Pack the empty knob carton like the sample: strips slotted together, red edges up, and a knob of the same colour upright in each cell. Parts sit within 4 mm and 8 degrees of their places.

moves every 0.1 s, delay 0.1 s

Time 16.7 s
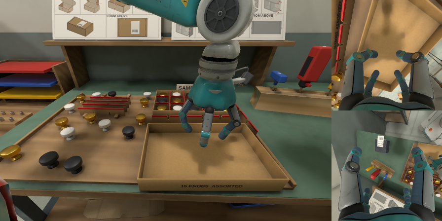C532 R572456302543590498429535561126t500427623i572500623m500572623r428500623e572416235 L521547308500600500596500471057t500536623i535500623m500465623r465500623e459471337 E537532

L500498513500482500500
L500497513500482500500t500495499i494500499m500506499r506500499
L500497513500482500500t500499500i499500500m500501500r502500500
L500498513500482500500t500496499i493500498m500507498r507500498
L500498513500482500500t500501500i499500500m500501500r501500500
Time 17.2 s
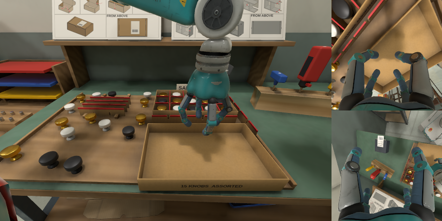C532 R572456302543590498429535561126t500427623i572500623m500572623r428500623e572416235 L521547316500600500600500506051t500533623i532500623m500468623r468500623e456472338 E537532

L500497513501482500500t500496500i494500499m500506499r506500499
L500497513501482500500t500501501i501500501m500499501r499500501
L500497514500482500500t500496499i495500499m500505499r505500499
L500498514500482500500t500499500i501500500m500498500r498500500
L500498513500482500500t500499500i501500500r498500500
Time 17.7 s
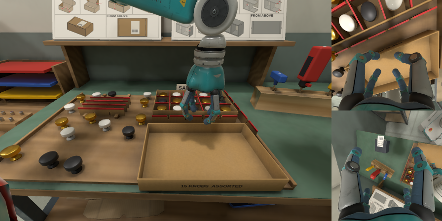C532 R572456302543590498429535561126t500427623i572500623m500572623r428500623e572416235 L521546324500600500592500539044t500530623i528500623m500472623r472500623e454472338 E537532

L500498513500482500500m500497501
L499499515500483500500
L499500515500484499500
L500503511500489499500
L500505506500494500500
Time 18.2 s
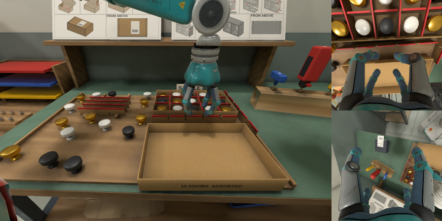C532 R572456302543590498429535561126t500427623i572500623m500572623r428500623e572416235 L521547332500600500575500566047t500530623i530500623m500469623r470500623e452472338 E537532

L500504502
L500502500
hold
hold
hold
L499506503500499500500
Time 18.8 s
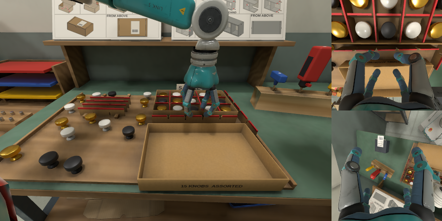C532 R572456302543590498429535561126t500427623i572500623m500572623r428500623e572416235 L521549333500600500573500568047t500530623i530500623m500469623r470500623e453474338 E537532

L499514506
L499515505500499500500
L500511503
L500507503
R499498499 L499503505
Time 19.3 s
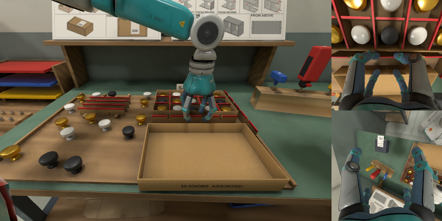C532 R572456302543590498429535561126t500427623i572500623m500572623r428500623e572416235 L521555335500600500572500570047t500530623i530500623m500469623r470500623e453477337 E537532

L499501507
L500500510t500502500i502500501
L500500511
L500500511t500503501i504500502
L499498507t500504501i505500502
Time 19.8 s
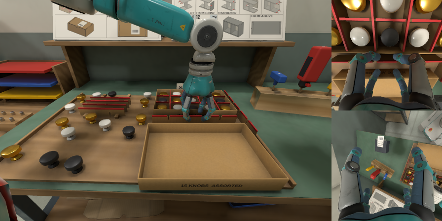C532 R572456302543590498429535561126t500427623i572500623m500572623r428500623e572416235 L522556338500600500572500569045t500528622i527500622m500469623r470500623e454478338 E537532

L499496502
L499493500t500504501i506500502
L500492499t500500501i501500501m500503500r502500501
L500494498t500494498i489500497m500509497r508500498
Lt500485495i477500491m500520492r519500493
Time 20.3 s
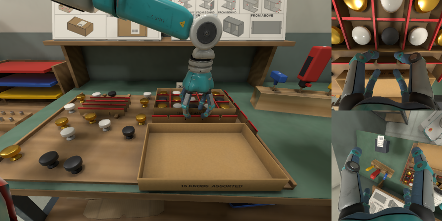C532 R572456302543590498429535561126t500427623i572500623m500572623r428500623e572416235 L521554339500600500572500569048t500531623i532500624m500470623r470500623e453477338 E537532

L499497498t500476489i465500481m500532483r532500483
Lt500501502i502500502m500498502r499500502
L499498498t500504503i506500504m500495504r495500504
Lt500509506i515500509m500487508r486500508
L500498498t500501501i502500502m500498502r498500502
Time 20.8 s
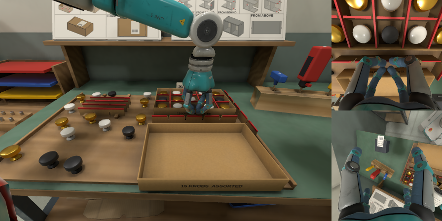C532 R572456302543590498429535561126t500427623i572500623m500572623r428500623e572416235 L521553339500600500572500570021t500519621i514500620m500485619r485500620e453477338 E537532

Lt500500501i502500502m500498502r499500502
Lt500496499i495500498m500504499r504500499
L499498499t500489495i485500493m500515493r515500493
Lt500499499i498500499m500502499r502500499
Lt500495498i492500497m500508497r509500497
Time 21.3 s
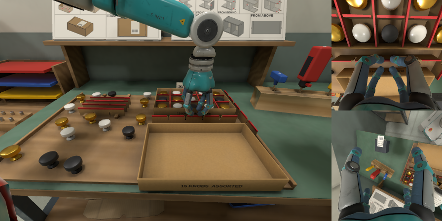C532 R572456302543590498429535561126t500427623i572500623m500572623r428500623e572416235 L521553338500600500572500569019t500517621i514500620m500485621r485500621e453477338 E537532

Lt500504502i505500503m500495503r496500503
Lt500495499i494500498m500506498r506500498
L500498499t500503502i504500503m500496503r496500503
Lt500495498i493500497m500507497r508500497
Lt500502503i507500504m500494504r493500504
L499499498t500500501i500500501m500500501r500500501
Lt500503502i507500503m500494503r492500503
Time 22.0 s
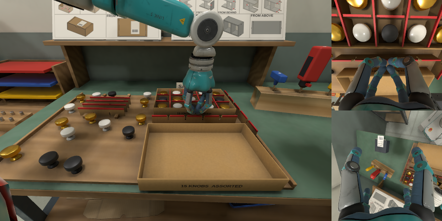C532 R572456302543590498429535561126t500427623i572500623m500572623r428500623e572416235 L521553338500600500572500570010t500513621i509500620m500490620r491500620e453476338 E537532

hold
Lt500501501r496500501
Li502500501m500498501
hold
hold
L500505500t500499500i499500500m500501500r501500500
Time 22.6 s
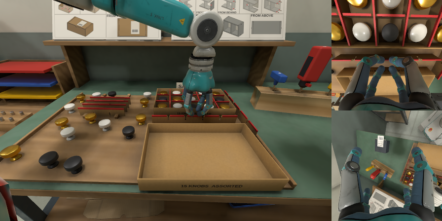C532 R572456302543590498429535561126t500427623i572500623m500572623r428500623e572416235 L521553338500600500572500570018t500516623i516500623m500484623r484500623e453477338 E537532

L500512500i499500500m500501500r500500501
L499514499m500501500e503504499
L500510499m500499500e503503499
L500504499m500499500
Lr500500499
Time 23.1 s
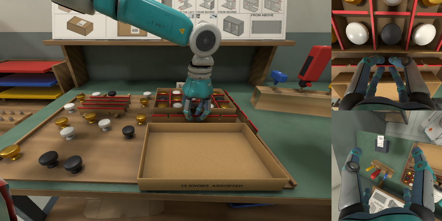C532 R569456305543590499428535560126t500427623i572500623m500572623r428500623e569415237 L517558340500600500571500571017t500515623i515500623m500485623r484500624e450478338 E537532

Li501500500
Lt500496500i496500500m500504500r506500499
Lt500495500i495500500m500505500r505500500
Lt500495500
L500499500t500495500i494500500m500505500r505500500
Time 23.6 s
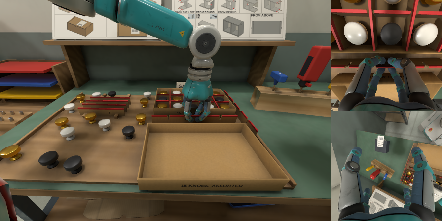C532 R572456302543590498429535561126t500427623i572500623m500572623r428500623e572416235 L521559338500600500572500570011t500512623i512500623m500487623r488500623e454479337 E537532

Lt500495500i495500500m500505500r505500500
Lt500500499i494500500m500505500r501500500
Lt500498499i496500498m500504498r504500498
Lt500494496i491500494m500508494r509500494
Lt500490495i487500491m500512492r514500492
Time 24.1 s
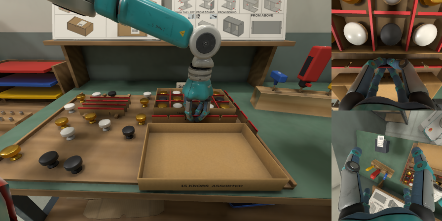C532 R572456302543590498429535561126t500427623i572500623m500572623r428500623e572416235 L521559338500600500572500570006t500509623i509500624m500490624r490500624e454479337 E537532

Lm500513492
Lt500491495
hold
hold
L499491499
L499484499
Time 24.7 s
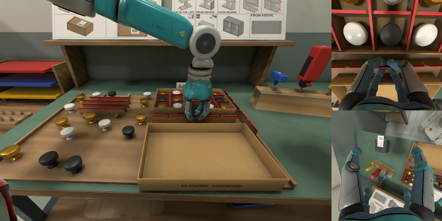C532 R572456302543590498429535561126t500427623i572500623m500572623r428500623e572416235 L521559338500600500572500569003t500508623i508500623m500491622r491500622e454479337 E537532

L500478500
L500476499
L500478499
L499484499
L499491499
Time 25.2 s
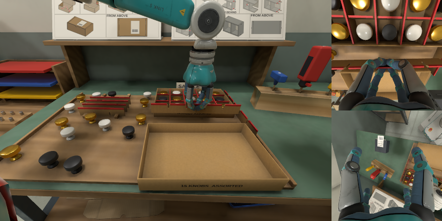C532 R572456302543590498429535561126t500427623i572500623m500572623r428500623e572416235 L521548338500600500572500570003t500508623i508500623m500491622r491500622e453474338 E537532

hold
hold
hold
L499494499
L499490496500499500500
L499491490500497499500
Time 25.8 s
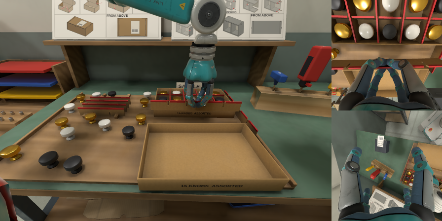C532 R569456305543590499428535560126t500427623i572500623m500572623r428500623e569416237 L517546340500600500571500571003t500508623i508500623m500491622r491500622e448472339 E537532

L498495482500496499500
L498497473500495499500
L497498466500494499500
L497499462500494499500
L497501463500494499500
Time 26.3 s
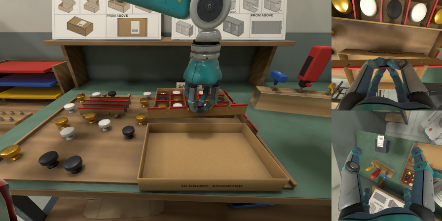C532 R572456302543590498429535561126t500427623i572500623m500572623r428500623e572416235 L520544325502600500565498576003t500508623i508500623m500491622r491500622e451471339 E537532

L498502470500495499500
L498504479
L499506488499499500500i488501493m500511494r512501494
L500506495
L500504499
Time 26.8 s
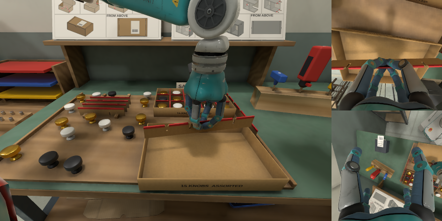C532 R572456302543590498429535561126t500427623i572500623m500572623r428500623e572416235 L520547313503600500560498580003t500508623i508500623m500491622r491500623e453473338 E537532

L499502500i488501493r512501493
hold
Li488501493r512501493
Li488501493r512501493
Li488501493r512501493
L500499499501500500500i488501492r512501493
L501502498i488501492r512501493
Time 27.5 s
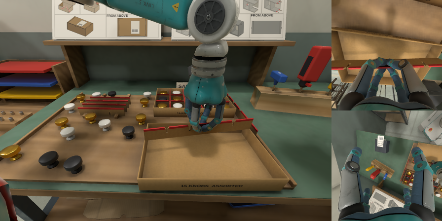C532 R572456302543590498429535561126t500427623i572500623m500572623r428500623e572416235 L520548313503600500560498580003t500508623i508500623m500491622r492500623e454474338 E537532

L501506497500500499500i488501493r512501493
L501510498500502499500i488501493r512501493
L500511499500505499500i488501493r512501493
L500511500500508500500i488501493r512501493
L500511500501509500500i488501493r512502493
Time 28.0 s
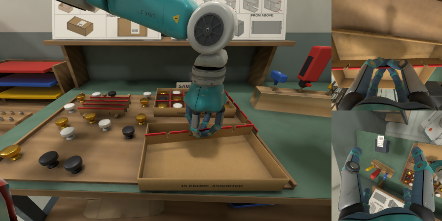C532 R572456302543590498429535561126t500427623i572500623m500572623r428500623e572416235 L520552312504600500563497578003t500508623i508500623m500491622r492500623e454477337 E537532

L500509499501507500500i488502493r512502493
L499507499500505500500i488502493r512502493
L499505499i488502493r512502493
L500503499i488502493r512502493
Li488502493r512502493
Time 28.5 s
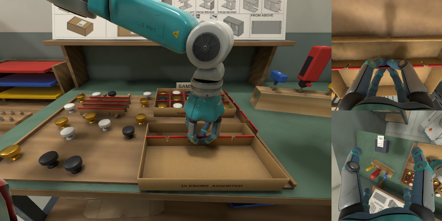C532 R572456302543590498429535561126t500427623i572500623m500572623r428500623e572416235 L520558312504600500572497570003t500508623i508500623m500491622r492500623e455480337 E537532

Li488502493r512502493
Li488502493r512502493
Li488502493r512502493
Lt500493497i491501495m500508496r509501495
Lt500498499i497500499m500503499r503500499
Lt500501500i501500500m500499500r499500500
Lt500502500i502500500m500498500r498500500
Lt500503499i503500499m500497499r497500499
Lt500504500i504500500m500496500r496500500
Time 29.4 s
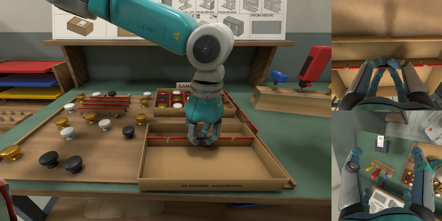C532 R572456302543590498429535561126t500427623i572500623m500572623r428500623e572416235 L520558312504600500572497570007t500510623i510500623m500489623r490500623e455480337 E537532

hold
Lr498500500
Lt500501500i502500500m500499500r499500500
Lt500501500r499500500
hold
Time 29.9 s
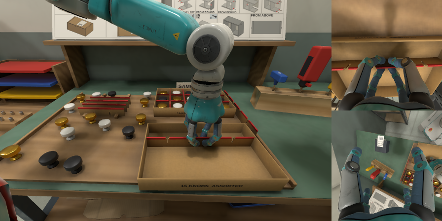C532 R572456302543590498429535561126t500427623i572500623m500572623r428500623e572416235 L520558312504600500572497570014t500514623i514500623m500486623r486500623e455480337 E537532

Lt500501500
hold
hold
hold
hold
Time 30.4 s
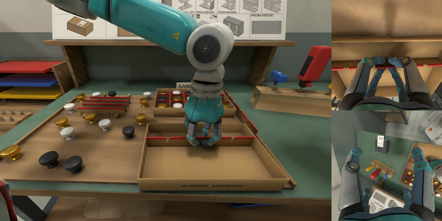C532 R572456302543590498429535561126t500427623i572500623m500572623r428500623e572416235 L520558312504600500572497570015t500515623i514500623m500486623r486500623e455480337 E537532

hold
hold
hold
hold
hold
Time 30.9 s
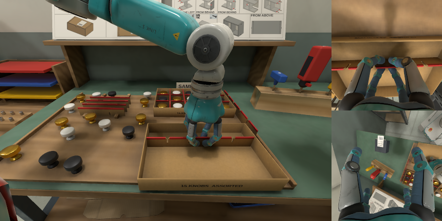C532 R572456302543590498429535561126t500427623i572500623m500572623r428500623e572416235 L520558312504600500572497570015t500515623i514500623m500486623r486500623e455480337 E537532

hold
hold
L499497500
L499490500500501500500e501492501
L499482500500503500500
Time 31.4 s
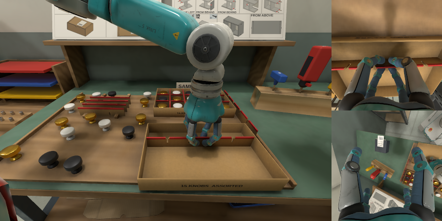C532 R572456302543590498429535561126t500427623i572500623m500572623r428500623e572416235 L520558312504600500572497570015t500515623i514500623m500486623r486500623e455480337 E537532

L500480500500506500500
L503482502501510500500t500501500i501500500m500499500r499500500
L507486504501514500500
L511490507500517500500
L513494508500518500500
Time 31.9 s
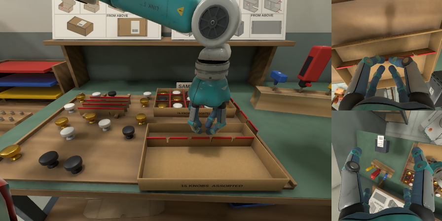C532 R569456305543590499428535560126t500427623i572500623m500572623r428500623e569416238 L519549316504600500582497557017t500515623i515500623m500485623r485500623e452473338 E537532

L513496509501518500500i501500500m500499500r499500500
L513497509501517500500
L514497508501517500500
L513497508501518500500
L513497508501518500500t500501500m500499500
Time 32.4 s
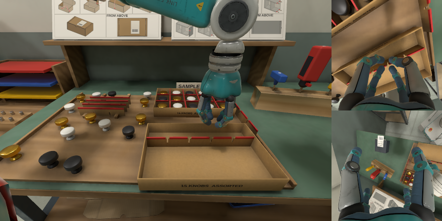C532 R569456305543590499428535560126t500427623i572500623m500572623r428500623e569416238 L526547321503600500595497530018t500515623i516500623m500484623r484500623e457472337 E537532

L513498509500518500500
L513498509500518500500t500501500i501500500r499500500
L514497509501517500500
L514497508501517500500
L513497508501518500500
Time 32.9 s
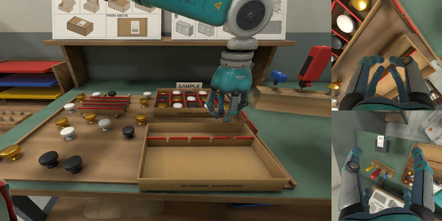C532 R569456305543590499428535560126t500427623i572500623m500572623r428500623e569416237 L534547326502600499600498493020t500517623i517500623m500484623r483500623e463473335 E537532

L513497508501518500500t500501500i501500500m500499500
L514497509501518500500
L514497508501518500500r499500500
L513498508501517500500
L512498509501517500500
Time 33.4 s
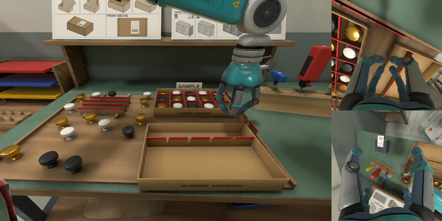C532 R569456305543590499428535560126t500427623i572500623m500572623r428500623e569416238 L541546331502600499593498463021t500517623i517500623m500483623r483500623e470473332 E537532

L513498509501518501500
L514498508501518501500
L515499509500517500500
L514500510500516500500
L510503507501511500500
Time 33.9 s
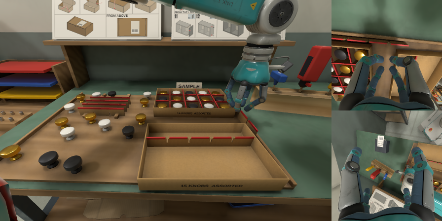C532 R569456305543590499428535560126t500427623i572500623m500572623r428500623e569416238 L549546337500600499574499433021t500517623i518500623m500483623r482500623e479475327 E537532

L506505503501505500500
L502504500500502500500
L500502500
hold
hold
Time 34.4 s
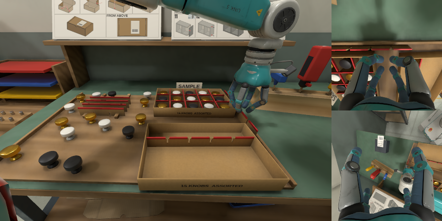C532 R569456305543590499428535560126t500427623i572500623m500572623r428500623e569415238 L552548339500600500568500427021t500517623i518500623m500483623r482500623e483477323 E537532

hold
L506504500
L513511500
L513515500
L509516500
L504515500501499500500
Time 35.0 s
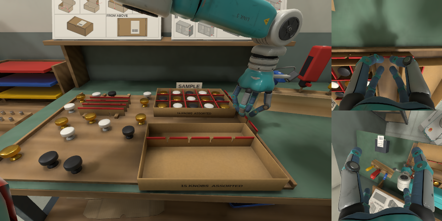C532 R569456305543590499428535560126t500427623i572500623m500572623r428500623e569416238 L556553339500600500568500427021t500517623i518500623m500483623r482500623e489481317 E537532

L501513499
L500507499
hold
hold
Lt500496500i496500500m500503500r504500500
Lt500495500m500504500r505500500
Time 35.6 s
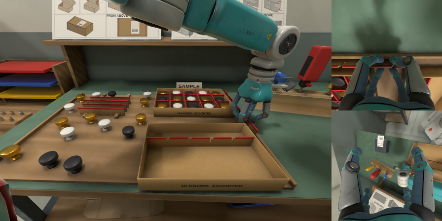C532 R569456305543590499428535560126t500427623i572500623m500572623r428500623e569415237 L557558339500600500569500428021t500517623i518500623m500483623r482500623e493485312 E537532

Lt500495500i495500500
L499499500t500495500i495500500m500504500r505500500
Lt500495500i495500500m500504500r505500500
Lt500495500i495500500m500504500r505500500
Lt500495500i495500500m500505500r506500500
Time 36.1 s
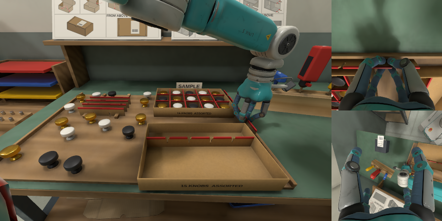C532 R569456305543590499428535560126t500427623i572500623m500572623r428500623e569416238 L557559340500600500569500428010t500510623i512500623m500487623r488500623e493485312 E537532

Lt500500499i495500500m500505500r500500499
Lt500497498i496500498m500503498r505500497
Lt500493496i490500494m500509495r511500494
Lt500488494i485500490m500514491r517500491
Lt500488493i484500489m500515490r517500489
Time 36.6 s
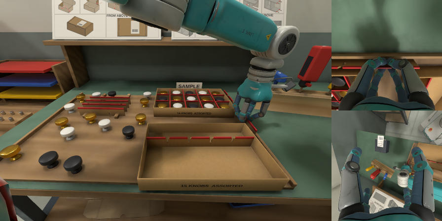C532 R569456305543590499428535560126t500427623i572500623m500572623r428500623e569416238 L557559339500600500569500428005t500508623i508500623m500490623r490500623e493485312 E537532

Li485500490r516500490
Lm500514492
hold
hold
L500491499
L500484499
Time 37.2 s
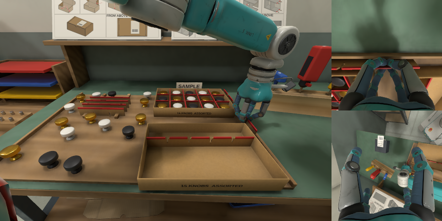C532 R569456305543590499428535560126t500427623i572500623m500572623r428500623e569416238 L557559339500600500569500428003t500507623i508500622m500491622r492500623e493485312 E537532

L499477500
L499475499
L499478499
L499484499
L500491500
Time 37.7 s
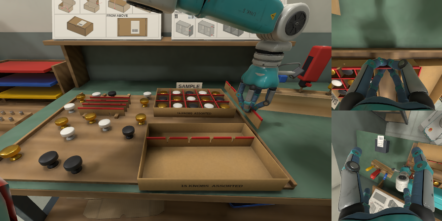C532 R569456305543590499428535560126t500427623i572500623m500572623r428500623e569415237 L557548339500600501569500428003t500507623i508500622m500491622r492500623e490478317 E537532

hold
L499498499
hold
hold
L499496497500497500500
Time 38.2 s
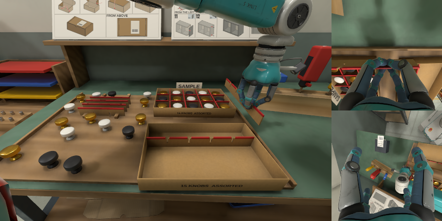C532 R569456305543590499428535560126t500427623i572500623m500572623r428500623e569416238 L557546339500600500569500428003t500507623i508500622m500491622r492500623e490477318 E537532

L497493494500493500500i485501491r515501491
L493493489500488500500
L490495484500484499500
L489497482500482499500
L489498482499482500500
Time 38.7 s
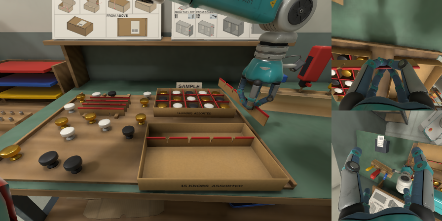C532 R569456305543590499428535560126t500427623i572500623m500572623r428500623e569415237 L555545335500600501580500440003t500507623i508500622m500491622r492500623e485475322 E537532

L489499482499482500500i485501491r515501492
L489498482499482500500i485501491r515501492
L489498482500482500500i485501491r515501491
L489498482500481500500i485501491r515501491
L489498482499481500500i485501491r515501491
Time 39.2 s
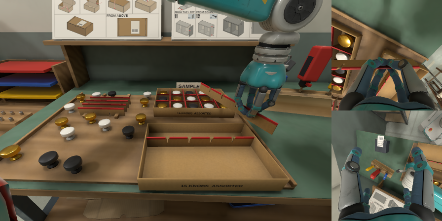C532 R569456305543590499428535560126t500427623i572500623m500572623r428500623e569416237 L549545325501600500596499471003t500507623i508500623m500491622r492500623e479473327 E537532

L489498482499482500500i485502491r515502491
L489498482500482500500i485502491r515502491
L490498482500481500500i485502491r515502491
L490498482499481500500i485502491r515502491
L489499482499482500500i485502491r515502491
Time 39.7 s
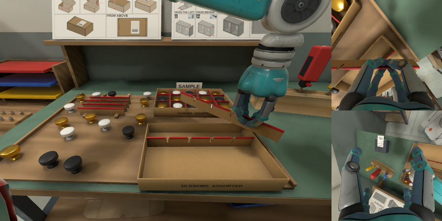C532 R569456305543590499428535560126t500427623i572500623m500572623r428500623e569416237 L543544316501600500600499505003t500507623i508500623m500491622r492500623e475472330 E537532

L489499482500482500500i485502491r515502491
L489498482500482500500i485502491r515502491
L489498482499482500500i485502491r515502491
L489499482499481500500i485502491r515502491e499496501
L489501481499482500500i485502491r515502491e498499501
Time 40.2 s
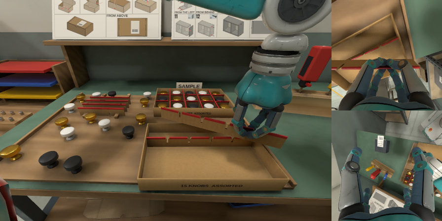C532 R569456305543590499428535560126t500427623i572500623m500572623r428500623e569416238 L538544306502600500592499539003t500507623i508500623m500491622r492500623e472472331 E537532

L489502481500485500500i485502491r515502491
L492505486500490500500i485502491r515502491
L496507493500495500500i485502491r515502491
L498506497i485502491r515502491
L499503499i485502491r515502491
